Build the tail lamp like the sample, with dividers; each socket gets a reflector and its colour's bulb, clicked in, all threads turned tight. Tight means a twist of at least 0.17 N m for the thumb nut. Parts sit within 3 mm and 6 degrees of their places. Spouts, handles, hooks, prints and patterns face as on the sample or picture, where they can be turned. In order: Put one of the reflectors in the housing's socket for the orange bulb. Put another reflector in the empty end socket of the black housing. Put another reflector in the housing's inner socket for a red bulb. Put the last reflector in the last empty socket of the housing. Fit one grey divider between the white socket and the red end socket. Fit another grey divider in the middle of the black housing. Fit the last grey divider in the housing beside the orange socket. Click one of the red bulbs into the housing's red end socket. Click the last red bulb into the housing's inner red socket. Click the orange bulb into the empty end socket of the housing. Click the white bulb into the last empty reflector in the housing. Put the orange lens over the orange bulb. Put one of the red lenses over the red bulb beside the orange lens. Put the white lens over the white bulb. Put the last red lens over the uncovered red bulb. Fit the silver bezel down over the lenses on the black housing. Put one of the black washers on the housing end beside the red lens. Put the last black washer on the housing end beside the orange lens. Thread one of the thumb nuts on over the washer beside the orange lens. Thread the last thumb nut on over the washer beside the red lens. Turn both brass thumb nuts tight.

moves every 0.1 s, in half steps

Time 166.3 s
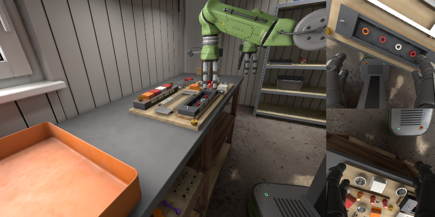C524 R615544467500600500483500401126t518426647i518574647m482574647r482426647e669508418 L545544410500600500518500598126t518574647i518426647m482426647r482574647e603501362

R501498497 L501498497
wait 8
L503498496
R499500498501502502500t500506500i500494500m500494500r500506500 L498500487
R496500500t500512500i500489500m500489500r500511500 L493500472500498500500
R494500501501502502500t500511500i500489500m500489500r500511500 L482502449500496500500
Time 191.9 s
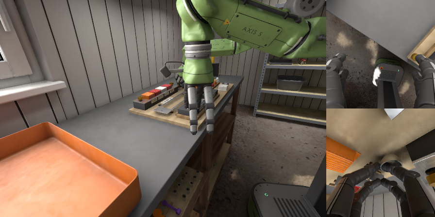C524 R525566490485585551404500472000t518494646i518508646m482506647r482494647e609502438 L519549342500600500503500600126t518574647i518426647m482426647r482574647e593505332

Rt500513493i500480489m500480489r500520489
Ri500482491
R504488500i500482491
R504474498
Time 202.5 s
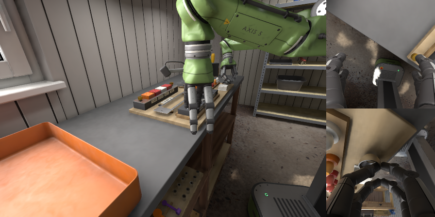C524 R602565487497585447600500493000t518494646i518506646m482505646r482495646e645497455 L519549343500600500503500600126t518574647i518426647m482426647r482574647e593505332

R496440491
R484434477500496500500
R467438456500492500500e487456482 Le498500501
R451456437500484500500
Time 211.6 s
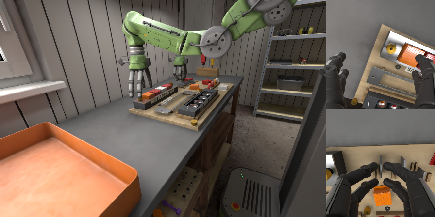C524 R525561501500600500556500583008t518488646i518513647m482513646r482488646e596492472 L472549411500600500523500597126t518574647i518426647m482426647r482574647e544505386

hold
hold
hold
hold
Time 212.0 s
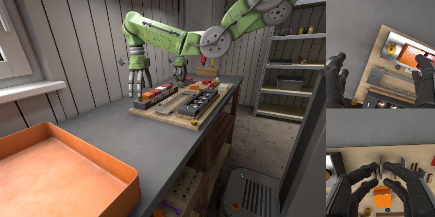C524 R525561501500600500556500583008t518488646i518513647m482513646r482488646e597492472 L472549411500600500523500597126t518574647i518426647m482426647r482574647e544505386

hold
L504496501
hold
hold
hold
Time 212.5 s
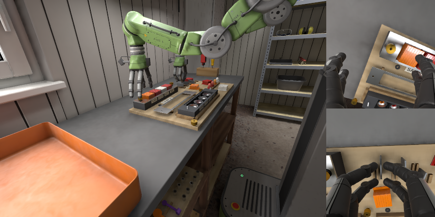C524 R525561501500600500557500583008t518488646i518513647m482513646r482488646e597492472 L472549411500600500523500597126t518574647i518426647m482426647r482574647e544505386

R503504500
R502512501
R502516501
R503518500
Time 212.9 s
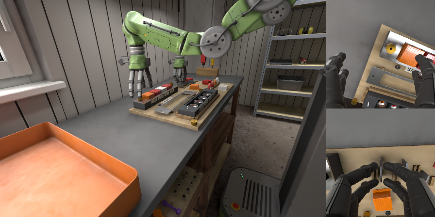C524 R524564501500600500557500582008t518488646i518513647m482513646r482488646e596492472 L472549411500600500523500597126t518574647i518426647m482426647r482574647e544505386

R503518500
R503512500
R503504500
hold
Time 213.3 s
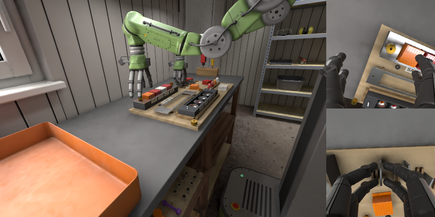C524 R524567501500600500556500583008t518488646i518513647m482513646r482488646e596493472 L472549411500600500523500597126t518574647i518426647m482426647r482574647e544505386

hold
Rt500504500i500495500m500495500r500504500
hold
Rt500504500i500494500r500504500
Rt500504500i500494499m500495500r500504500
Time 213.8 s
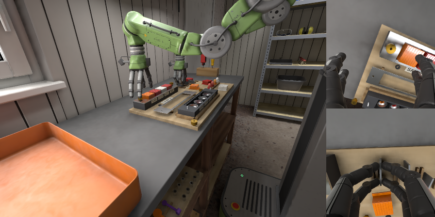C524 R524567501500600500557500582002t518491646i518509647m482509647r482490646e596493472 L472549411500600500523500597126t518574647i518426647m482426647r482574647e544505386

Rt500501500i500497499m500498500r500501500
R503500500t500504498i500492496m500492497r500507497
R503500500t500509495i500486493m500487493r500513493
Rt500511494i500483491m500484491r500516491
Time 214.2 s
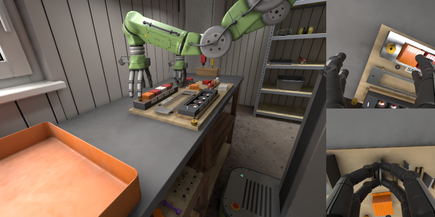C524 R524567501500600500557500582000t518492646i518507647m482507646r482492646e596493472 L472549411500600500523500597126t518574647i518426647m482426647r482574647e544505386

Ri500484492m500485492r500515493
R503492500
R503478500
R507460492
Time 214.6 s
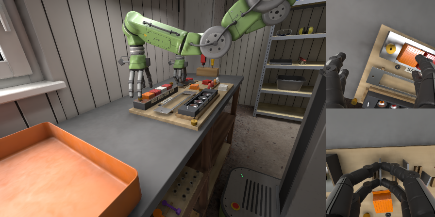C524 R524564501500600500557500582000t518493646i518507646m482507646r482492646e596493472 L472549411500600500523500597126t518574647i518426647m482426647r482574647e544505386

R510442479
R518446455
R528466424
R537486402
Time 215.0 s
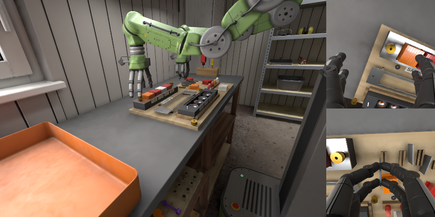C524 R529555489499600500557500582000t518493646i518507646m482507646r482492646e602494467 L472549411500600500523500597126t518574647i518426647m482426647r482574647e544505386

R539494394
R540500392498498499500
R539502394
R539502394
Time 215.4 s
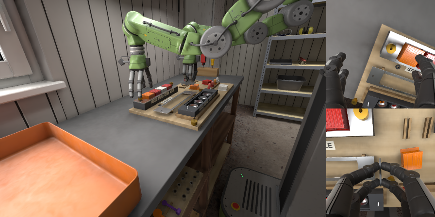C524 R536554469499600500556500583000t518493646i518507646m482507646r482492646e612499456 L473549411500600500523500597126t518574647i518426647m482426647r482574647e544505386

R539500394
R539500394
R540500392498498499500
R538502398
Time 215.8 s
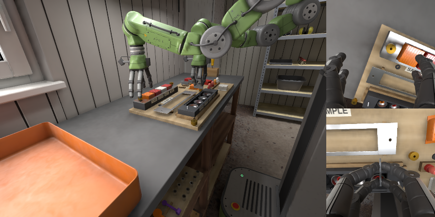C524 R544555445499600501555500583000t518493646i518507646m482507646r482492646e621502449 L472549411500600500523500597126t518574647i518426647m482426647r482574647e544505386

R533502410
R525508434
R514518465
R508518488
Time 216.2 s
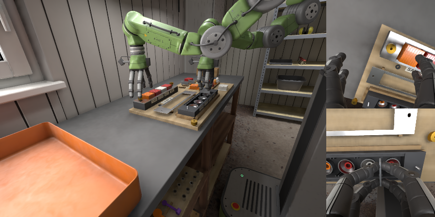C524 R549557430500600500555500583000t518493646i518507646m482507646r482492646e624504445 L472549411500600500523500597126t518574647i518426647m482426647r482574647e544505386

R504510498
hold
R503500503499500502500
hold
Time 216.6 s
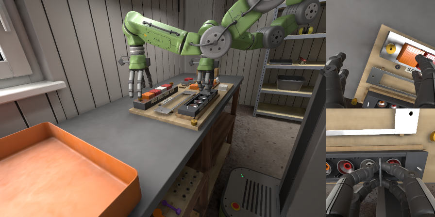C524 R549558431499600500555501583000t518493646i518507646m482507646r482492646e625504446 L472549411500600500523500597126t518574647i518426647m482426647r482574647e544505386

R503498500
R503500500
R502506501503498500500
R502510501
